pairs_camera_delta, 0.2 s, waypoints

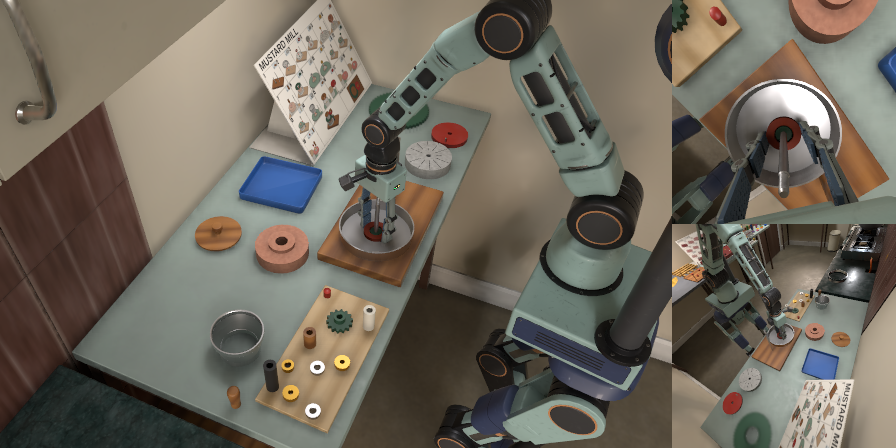R 91 4 1418, 0 69 72, -68 -53 51, 55. Base. Camera 1070, 0 -70 -72

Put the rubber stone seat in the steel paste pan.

position x=+0 y=+2 z=+2 rotation rx=+0.0 ry=+0.0 rz=+0.0 grip=-3 | base forward=+0 left=+0 turn_left=+0.0
